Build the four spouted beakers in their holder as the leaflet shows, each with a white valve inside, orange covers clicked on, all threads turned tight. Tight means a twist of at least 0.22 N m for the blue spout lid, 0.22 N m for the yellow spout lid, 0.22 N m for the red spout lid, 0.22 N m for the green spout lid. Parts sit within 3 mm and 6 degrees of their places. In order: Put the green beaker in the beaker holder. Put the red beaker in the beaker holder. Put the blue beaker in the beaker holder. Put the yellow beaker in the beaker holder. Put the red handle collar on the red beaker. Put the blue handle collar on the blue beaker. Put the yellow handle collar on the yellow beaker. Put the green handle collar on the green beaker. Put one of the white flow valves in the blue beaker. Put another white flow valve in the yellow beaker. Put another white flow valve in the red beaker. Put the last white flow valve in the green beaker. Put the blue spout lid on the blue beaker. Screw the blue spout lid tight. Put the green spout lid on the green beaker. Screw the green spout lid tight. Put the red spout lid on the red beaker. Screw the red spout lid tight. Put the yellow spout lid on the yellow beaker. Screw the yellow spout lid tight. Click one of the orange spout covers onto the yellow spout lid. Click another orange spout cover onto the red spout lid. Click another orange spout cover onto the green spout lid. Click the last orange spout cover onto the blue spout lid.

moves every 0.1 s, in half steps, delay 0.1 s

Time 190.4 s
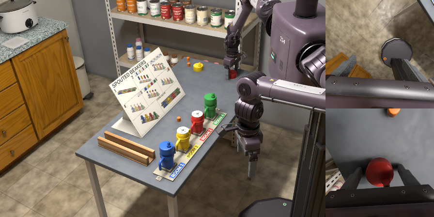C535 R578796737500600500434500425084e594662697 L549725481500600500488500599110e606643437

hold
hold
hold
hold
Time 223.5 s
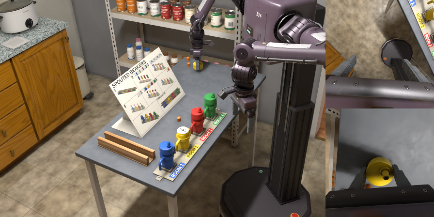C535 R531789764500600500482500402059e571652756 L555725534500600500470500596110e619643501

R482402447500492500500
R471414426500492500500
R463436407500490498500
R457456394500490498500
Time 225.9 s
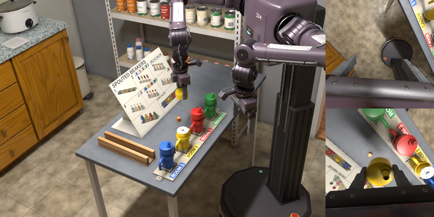C535 R502750621500600501534501406059e506653685 L555725534500600500470500596110e620643501

R497492383498490500500e510484376
R495498382498490502500
R498520391500490502500
R500538407500492500500
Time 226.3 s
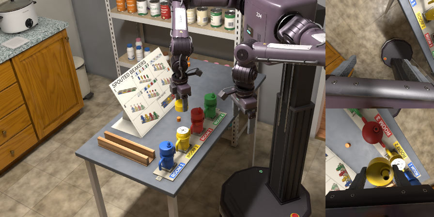C535 R500750594500600500541500409059e509653659 L555725534500600500470500596110e620643501

R499546441
R499544476498498502500
R500528498498498502500
hold
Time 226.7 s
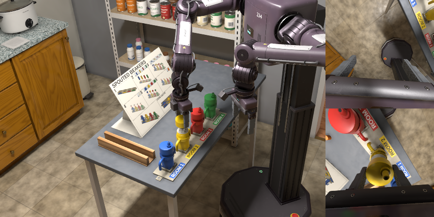C535 R500759582500600501544501410059e513659649 L555725533500600500470500596110e619643501

hold
hold
hold
hold
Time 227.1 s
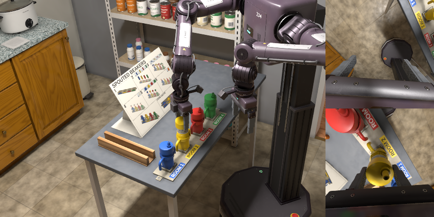C535 R500760583499600500545500410059e513659649 L555725534500600500470500596110e620643501

hold
R501498506
hold
hold
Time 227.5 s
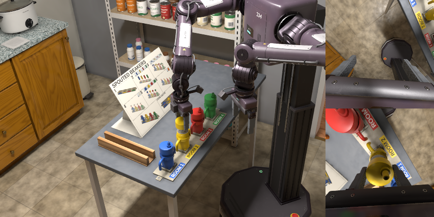C535 R500760583500600500545501411059e513659649 L555725534500600500470500596110e620643501

hold
R503514504
R503528506
R501532506
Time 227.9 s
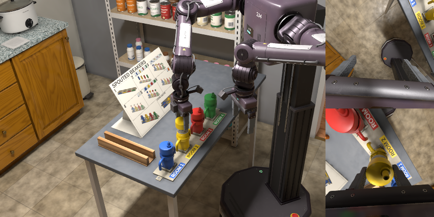C535 R500762583500600500545501410059e513661649 L556725534500600500470500596110e620643501

R501528504
R501524504
R501516504
R503508504
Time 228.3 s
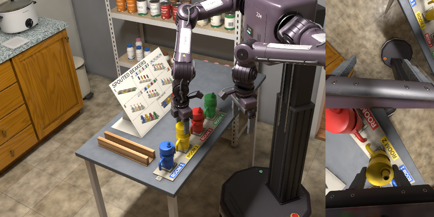C535 R500768583500600500545501411059e514664648 L555725534500600500470500596110e620643501

hold
hold
hold
R502504502500508500500
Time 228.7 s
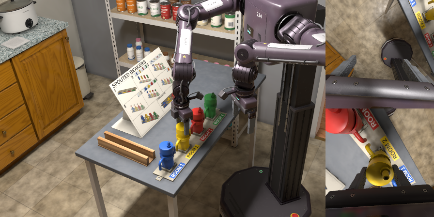C535 R500768583499600500545500411059e514664648 L556725534500600500470500596110e619643501

R502504502500520500500
R501504504500538500500
R501504504498558500500
R501504504500580500500
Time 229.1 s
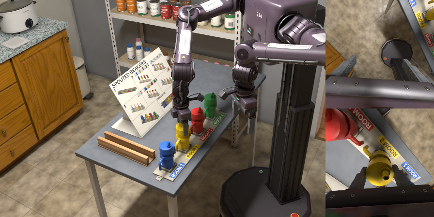C535 R500768583500600500518500402059e513667649 L556725534500600500470500596110e619643501

R502504502500598500500
R503504504500604500500e503526504
R503504504500606500500
R503504504500606500500
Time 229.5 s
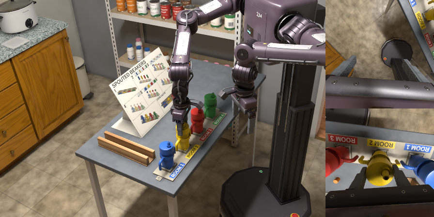C535 R500769583500600500446500416059e514672651 L555725534500600500470500596110e619643501

R503504504500606500500
R503504504500606500500
R503504504500606500500
R503504504500606500500e506518497
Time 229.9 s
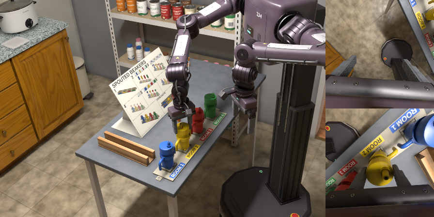C535 R500769583500600500402500480059e514678652 L555725534500600500470500596110e619643501

R503504504500608498500e505506495
R503504504500606498500e503500492
R503504504500606500500
R505504505500606500500e504508499
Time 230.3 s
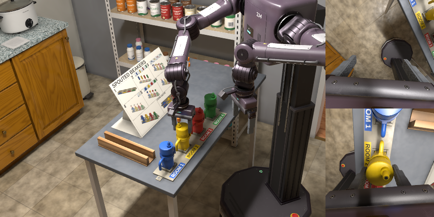C535 R500769583500600500417500556059e514679652 L556725534500600500470500596110e620643501

R503504504500602498500e504502497
R503504504498588498500
R505504505500566498510
R506504503500538498500
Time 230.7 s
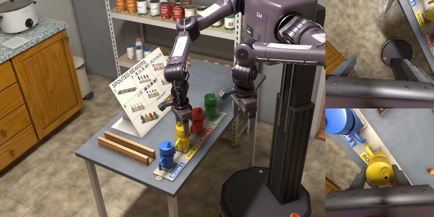C535 R500769583500600500463500593059e515680653 L555725534500600500470500596110e620643501

hold
hold
R501498504500494500500
R501498504500470500500
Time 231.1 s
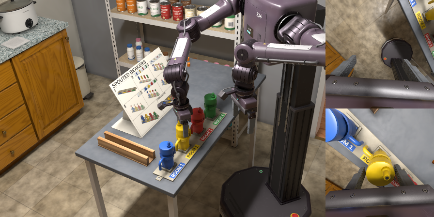C535 R500770583501600500472500596069e515681652 L555725534500600500470500596110e620643501

R501498504500440500500
R502496502498414500500e497478494
R502498502500398500500
R501498504500392500500
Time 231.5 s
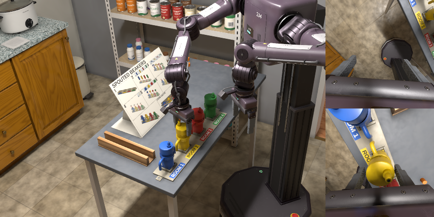C535 R500770583501600500422500563069e514677652 L555725534500600500470500596110e620643501

R504498502500390500500e500470488
R502498502500390500500
R502498502500390500500
R501498504498390500500
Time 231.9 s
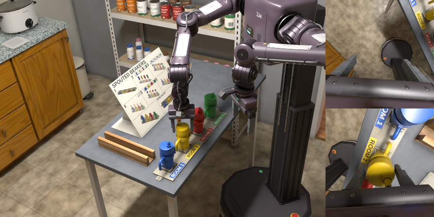C535 R500770583500600501401501485069e514671650 L555725534500600500470500596110e620643501

R501498504498390500500
R501498504500392500500e504470480
R502498502500392500500
R502498502500392502500
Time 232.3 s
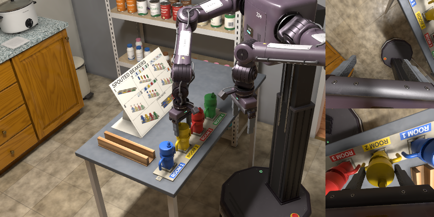C535 R500770583500600501445501417069e514665647 L555725534500600500470500596110e620643501

R501498504500390502500
R501498504500390500500e506480485
R501498504500392500500e503494492
R501498504500392500500e501504496
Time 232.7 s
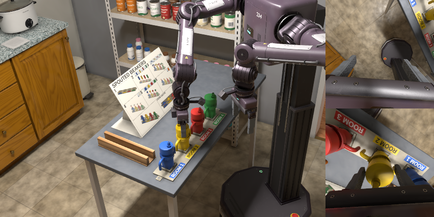C535 R500770583500600501515501401069e515660646 L555725534500600500470500596110e620643501

R502498502500390500500e502504496
R502498502500390500500e502504496
R502500502500390500500e502506496
R502498502500392500500e503500494
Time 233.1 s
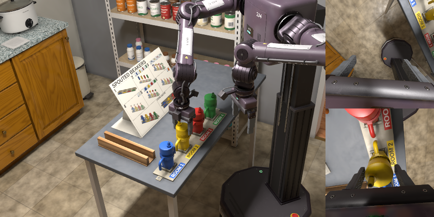C535 R500770583499600500588501453069e515661646 L555725534500600500470500596110e619643501

R501498504500394500500e502500496
R501498504500406500500e502500496
R502498502500424500483e502506496
R502498502500456500500
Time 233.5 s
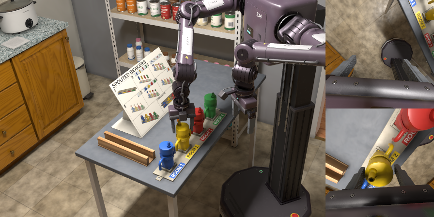C535 R500770583499600500598501522069e514660646 L555725534500600500470500596110e620643501

hold
hold
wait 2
R502498502500500500492
R502498502500508500500
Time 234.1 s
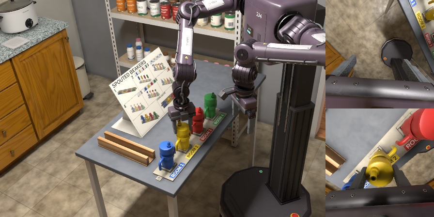C535 R500770583500600500596500527058e515660646 L555725534500600500470500596110e619643501

R502498502498518500500
R502498502498538500500
R504498502498558500500
R504500502500582500500
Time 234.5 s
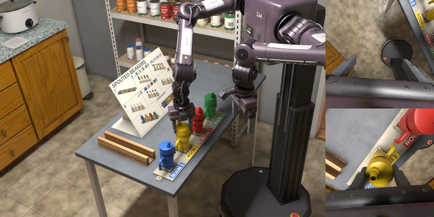C535 R500770583500600500600500506058e514663647 L555725534500600500470500596110e620643501

R502500502500600500500
R501500504498608500500
R501500504498610500500
R503500504500610500500
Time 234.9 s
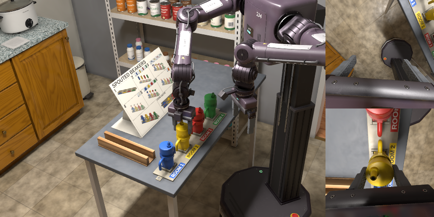C535 R500770583499600500577500436058e513670650 L555725534500600500470500596110e620643501

R504500502500610500500
R503500504500610500500
R503500504500610500500
R503500504500610500500
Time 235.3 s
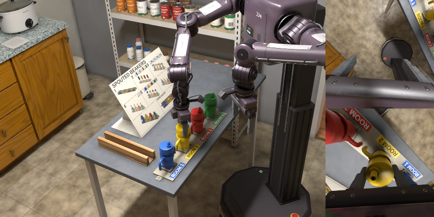C535 R500770583499600500515500401058e514675651 L555725534500600500470500596110e620643501

R503500504500610498500
R503500504500610498500e507516495
R503500504500608498500e505504493
R503500504500608498500e503500490
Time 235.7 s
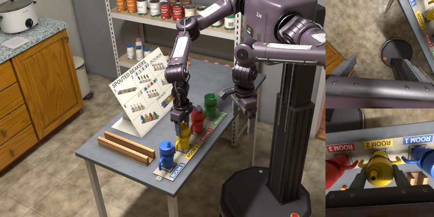C535 R500770583499600500436500423058e515680652 L555725534500600500470500596110e620643501

R504500502500610498500e505502491
R504500502500610500500e503498490
R504500502500610498500
R504500502500610498500e505504493
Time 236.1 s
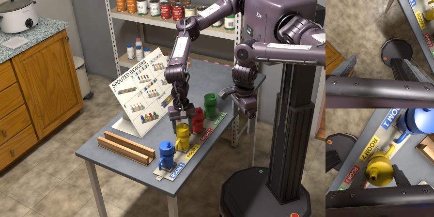C535 R500770583500600500400500505058e515680652 L555725534500600500470500596110e620643501

R504500502500610498500e503496492
R504500502500610498500e505500495
R504500502500608500500e504504497
R504500502498590500500e502504498
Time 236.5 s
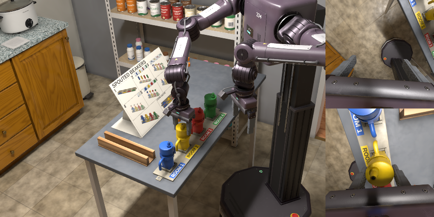C535 R500770583500600500429500571058e515680652 L555725534500600500470500596110e620643501

R504500502498566498500
R504498502498536498500
hold
hold
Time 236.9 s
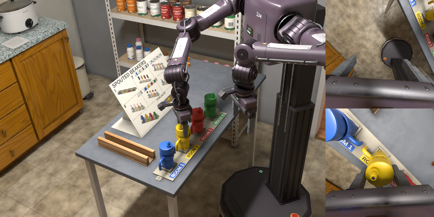C535 R500770583500600500473500596058e515681653 L555725534500600500470500596110e620643501

R504498502500500498511
hold
hold
hold
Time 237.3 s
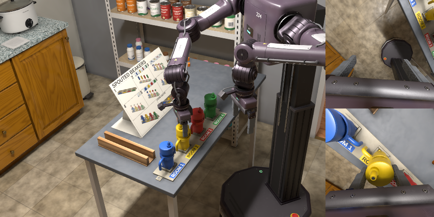C535 R500770583500600501473499596058e515681652 L555725534500600500470500596110e620643501

hold
hold
R499500504498494500500
R501498504500468500500
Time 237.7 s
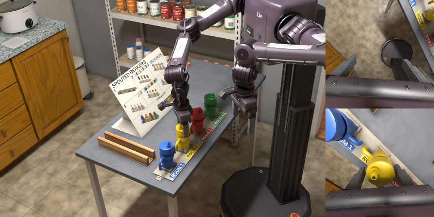C535 R500770583501600500473500596069e515681653 L555725534500600500470500596110e620643501

R501498504500440500500
R502498502500414502500e497476490
R502498502500394500500
R502498502500388500500
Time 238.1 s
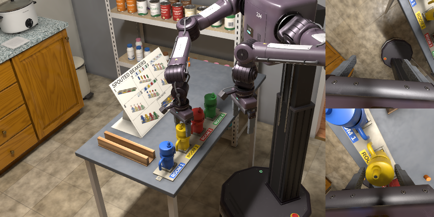C535 R500771583500600500428500570069e514677651 L555725534500600500470500596110e620643501

R502498502500388500500
R502498502500386500500e502470484
R501498504500386500500
R501498504500388500500
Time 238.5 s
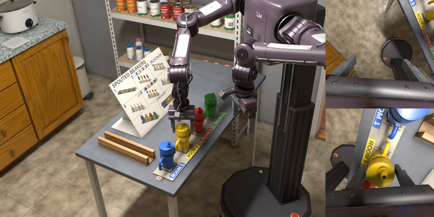C535 R500770583500600501400500491069e514671649 L555725534500600500470500596110e620643501

R502498502500388500500
R502498502500386500500e506470483
R501498504500388500500
R501498504500388500500
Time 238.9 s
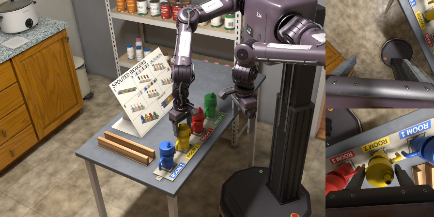C535 R500771583500600501442501419069e514664647 L555725534500600500470500596110e620643501

R504498502498388500500
R502498502498388500500e501494494
R501498504500388500500e500508498
R501498504500388500500e501506496
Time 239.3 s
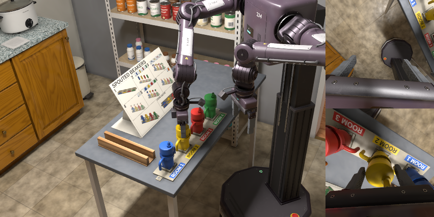C535 R500771583500600500523500403069e515661646 L556725534500600500470500596110e620643501

R499498504500386500500e502504496
R502500502500386500500e503506494
R502498502500388500500e504502497
R502498502500388500500e505500495
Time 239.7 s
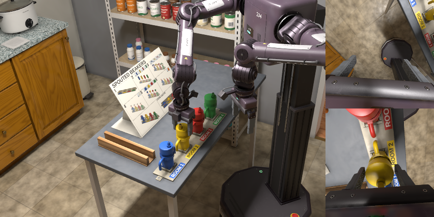C535 R500771583500600500589500454069e515661646 L555725534500600500470500596110e620643501

R501498504500388500500e502502496
R503498504500402500500e502506500
R502498502500424500483
R502500502500456500500
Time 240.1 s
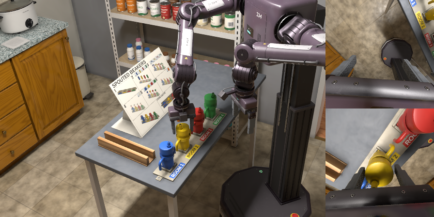C535 R500770583500600500597500522069e514661646 L556725534500600500470500596110e620643501

R502498502
hold
hold
hold
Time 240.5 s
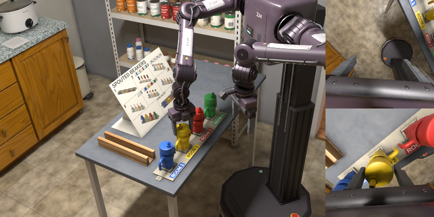C535 R500770583500600500591500541059e515660645 L555725534500600500470500596110e620643501

hold
R501498504500508500492
R501498504500518500500
R502498502500538500500
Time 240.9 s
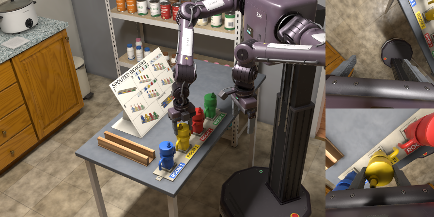C535 R500770583500600500593500537059e515661646 L555725534500600500470500596110e620643501

R502498502500558500500
R503498504498580500500
R503498504498598500500
R501500504500606500500
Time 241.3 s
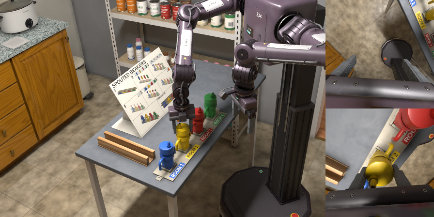C535 R500770583500600499599500487059e513666649 L555725534500600500470500596110e620643501

R502500502500608500500
R504498502500606500500
R503498504500606500500
R503500504500608498500
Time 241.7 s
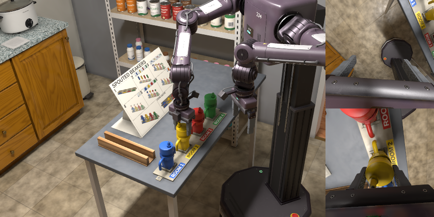C535 R500771583499600500559501419059e514673651 L555725534500600500470500596110e620643501

R503500504500608498500
R503498504500606500500
R503498504500606500500
R503498504500606498500
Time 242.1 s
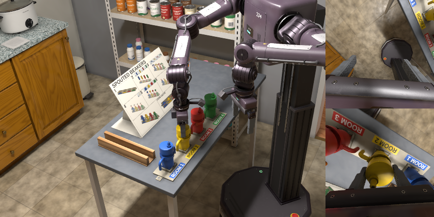C535 R500771583499600500482500402059e514679652 L555725534500600500470500596110e620643501

R503498504500608498500e507510493
R504498502500608500500e505502493
R504498502500606500500e503498490
R504498502500606498500e503494490
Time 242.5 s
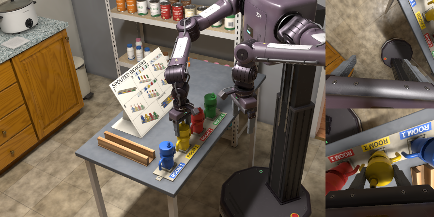C535 R500771583499600501416500446059e515680652 L555725534500600500470500596110e620643501

R504498502498608498500
R504498502500608500500e505502495
R504498502500608500500
R504498502498606498500e501496494
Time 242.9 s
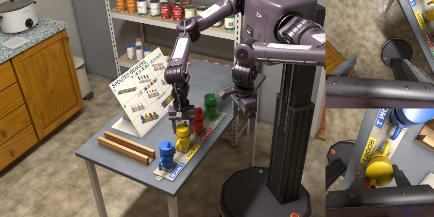C535 R500771583499600501403499524059e515681652 L555725534500600500470500596110e620643501

R504498502498604498500
R504498502498588500500e501498494
R504498502498570500500
R502496502498548498500
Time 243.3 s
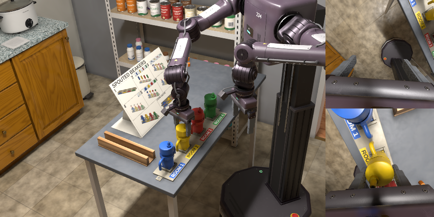C535 R500771583499600500443499582059e515681652 L555725534500600500470500596110e620643501

R504498502498530498500
R504498502498516498500
hold
hold
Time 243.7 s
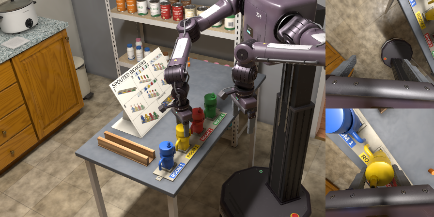C535 R500771583500600500458500591059e515682652 L555725534500600500470500596110e620643501

R504498502498504500514
hold
hold
hold
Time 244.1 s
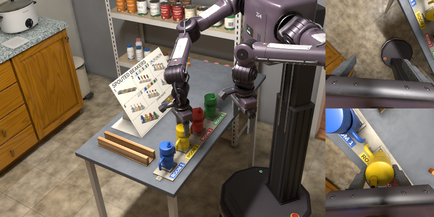C535 R500771583500600500458500591067e515682653 L555725534500600500470500596110e620643501

hold
R499500504500502500500
hold
R502498502
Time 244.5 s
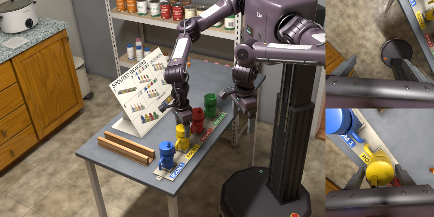C535 R500771583500600500460500592073e515682653 L555725534500600500470500596110e620643501

hold
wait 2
R501478504
R501454504e490468501
R502424502e482434496
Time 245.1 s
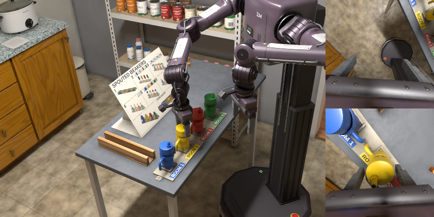C535 R500768583500600500460500592073e514679653 L555725534500600500470500596110e620643501

R501408508e481418506
R499432540500498500500e476424533
R497476574500496500469e474438561
R496518596500494498500e479460574
